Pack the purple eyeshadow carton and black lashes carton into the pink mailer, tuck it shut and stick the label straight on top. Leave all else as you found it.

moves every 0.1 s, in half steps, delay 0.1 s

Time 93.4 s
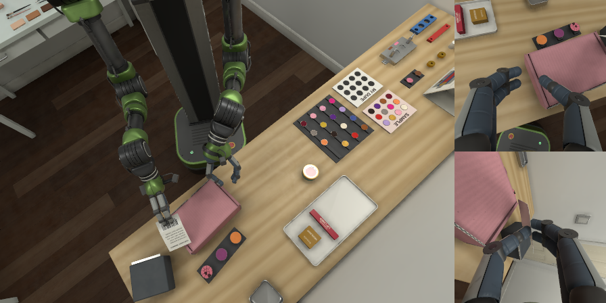C566 R431695279536534413514406468000t500494644i512508646m488508646e386682400 L478697310520577439405500469028t500523645i512478646m488478647e487684430

R561504556500460500500
R560506554500458500500
R559506553500458500500
R548504543500466500500
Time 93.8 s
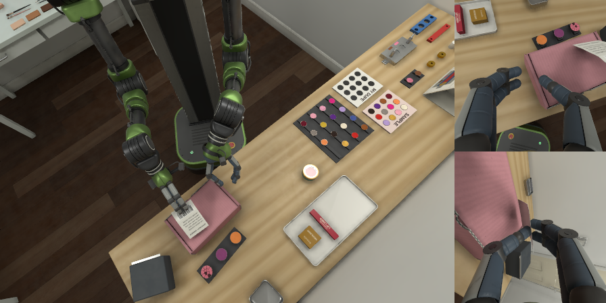C566 R442696288555535424521406472000t500494644i512508646m488508646e386683403 L478697310520577439405500469028t500523645i512478646m488478647e487684430

R530502529
hold
R503498505
R501498502499498498500
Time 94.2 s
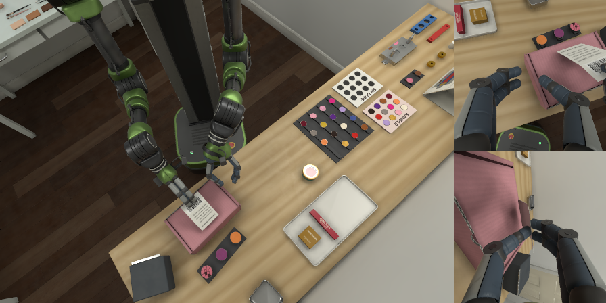C566 R447696293563535431524406475000t500494644i512508646m488508646e386683404 L478697310520577439405500469028t500523645i512478646m488478647e487684430

hold
Rt500505498i500493497m500494497
R498498501500500500500
R498502501 L497498495
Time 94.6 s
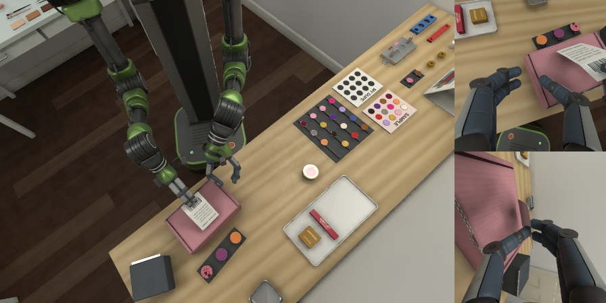C566 R448696293564534431523406475000t500494644i512507646m488508646e385683404 L478697310520577439405500469028t500523645i512478646m488478647e487684430

R497516502 L482500467501500502500
R494532506500502500500 L465500432504500502500
R493540507 L450502406506500501500
R493540507 L444502396506500501500
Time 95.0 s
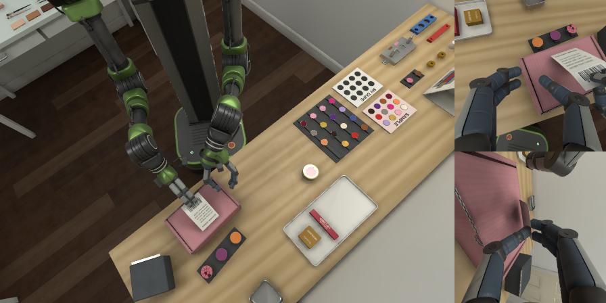C566 R447699293564534431523406475000t500494644i512507646m488507646e385683405 L474697303519578440405500469028t500523645i512478646m488478647e487684425

R493534504 L443504394507500503500
R494532506 L443506399507500503500
R497522507 L446516411
L447528427
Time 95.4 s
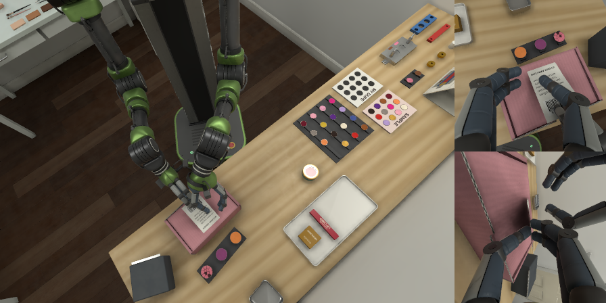C566 R446705293563534431523406475000t500494644i512507646m488507646e384683407 L465699285519580444405500468028t500523645i512478646m488478647e484679406

L454540446
L459546462
L473544477
L485536488
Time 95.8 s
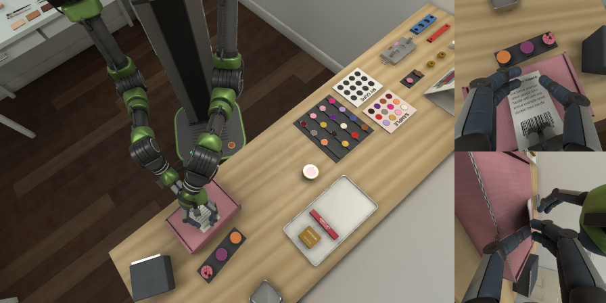C566 R446706294563534431523406475000t500494644i512507646m488507646e384684408 L458705276519581444405500468028t500523645i512478646m488478647e480675397

L495522496
hold
hold
L500504504
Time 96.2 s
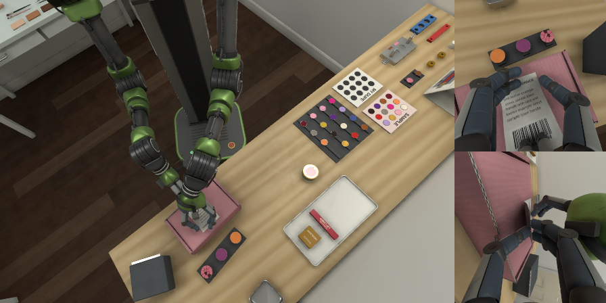C566 R446706294563534431523406475000t500494644i512507646m488507646e384684408 L456709274519581444405500468028t500523645i512478646m488478647e479674395

hold
hold
hold
hold
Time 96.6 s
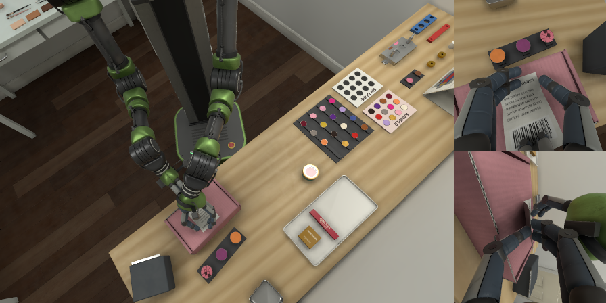C566 R446706294563534431523406475000t500494644i512507646m488507646e384684408 L456709274519581444405500468028t500523645i512478646m488478646e479674396

hold
hold
R498498501t500502499i500496498m500497499 L501506502
Rt500499500i500499500m500499500 L501510502
R498494501t500499500i500502500m500502500
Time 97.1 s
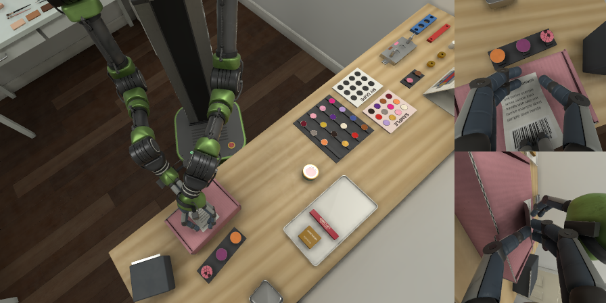C566 R446706294564534431523406475000t500494645i512507646m488507646e384684408 L456709274519580444405500468028t500523645i512478646m488478646e479674396

R498492501t500498500i500503500m500503500
R498492501t500497500i500505500m500505500
R498494504t500494500i500505500m500505500
Rt500494500
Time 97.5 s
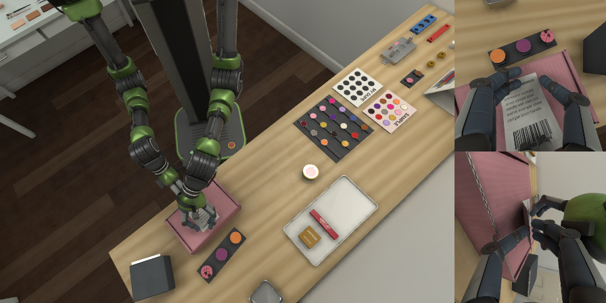C566 R446705294564534431523406475005t500489645i512511646m488511646e384683408 L456709274519580444405500468028t500523645i512478646m488478646e479674395

R496498505t500494500m500502501
R496498505
R494498506m500501501
R494498506i500501500 Lm500499502
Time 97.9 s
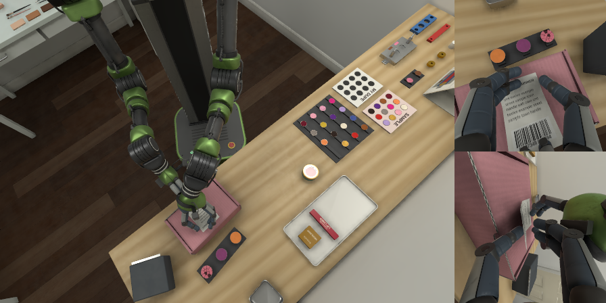C566 R445705294564534431523406475015t500481646i512514646m488514647e384684408 L456709274519580444405500468028t500523645i512478646m488478646e479674395

R494498509
Rt500503499
R494498509t500504499
R494498509t500505499 Lm500498502
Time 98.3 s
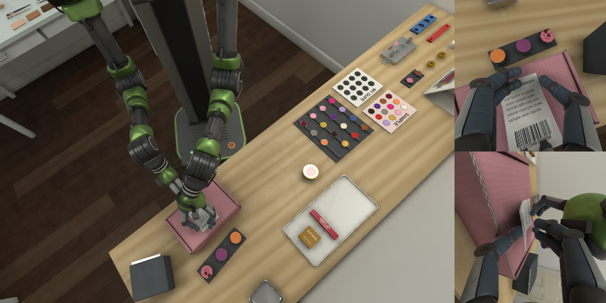C566 R445705295564534431523406475017t500480646i512514646m488514647e383684409 L456709274519581444405500468027t500523645i512478646m488479646e479674395

R492498510t500505498
Rt500505498 Lm500497502
R494498509t500505498
R494498509t500505498 Lm500495503
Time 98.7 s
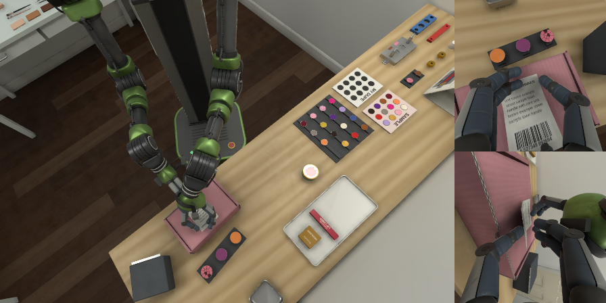C566 R444705296564534431523406475015t500482646i512514646m488514647e383684410 L456709274519581444405500468027t500523645i512478646m488481646e479674395

R492498510t500506498 Lm500494503
R492498510
R492498510 Lm500493503
R493498507 Lm500493502
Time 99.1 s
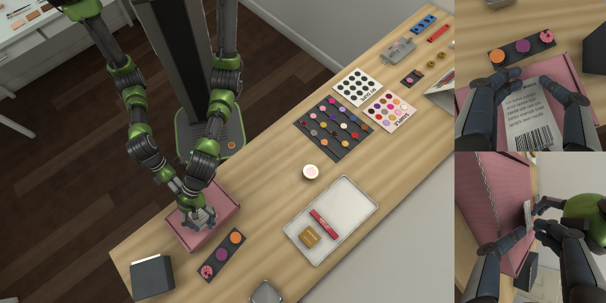C566 R443705297564534431523406475011t500486645i512514646m488514647e383684411 L456709274519580444405500468027t500523645i512478646m488480647e479674395

R496500505 Lm500493502
R498500504t500499500
R498500504 L503510505
Rt500498501 Lm500493502
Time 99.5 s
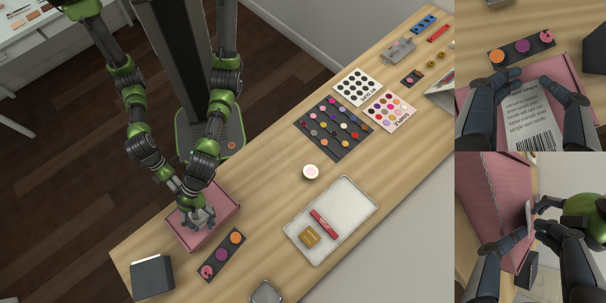C566 R442705297564534431523406475010t500488644i512514646m488514647e382684412 L456709274519580444405500468027t500523645i512478646m488479647e479674395

hold
Rt500498501
Lm500492502
Rt500498501
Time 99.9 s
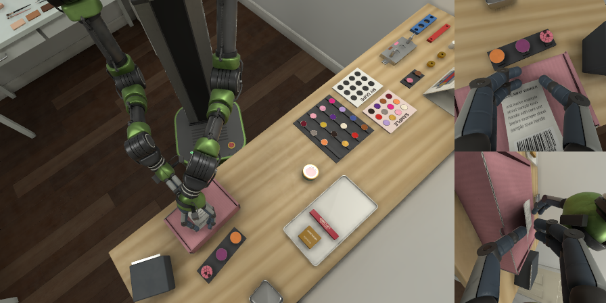C566 R442705298564534431523406475012t500486645i512514646m488514647e382684412 L456709274519580443405500469027t500523645i512478646m488479647e479674395

hold
hold
hold
Lm500491501
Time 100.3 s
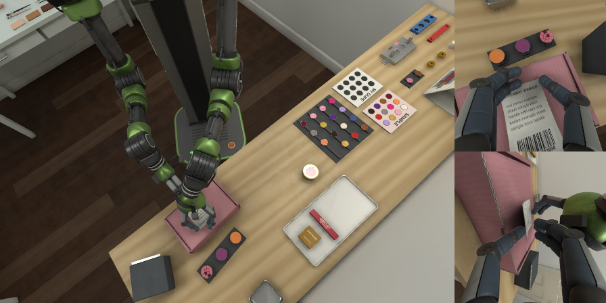C566 R442705298564534431523406475013t500484646i512514646m488514647e382684412 L456709274519580443405500469027t500523645i512478646m488479647e479674395

R503500501
Lm500491502
Rt500500499
Lm500491503
hold
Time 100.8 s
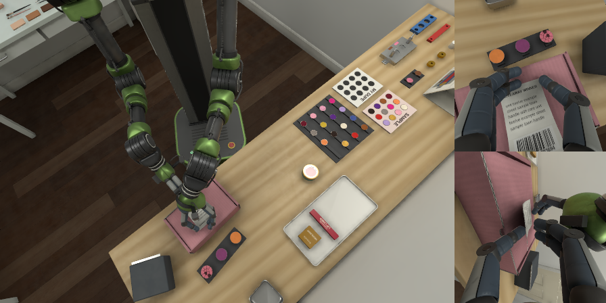C566 R442705297564534431523406475013t500484645i512514646m488514647e382684412 L456709274519580443405500469028t500523645i512478646m488479646e479674395

hold
hold
R499498503 Lm500490503
R498498504
Rt500500501
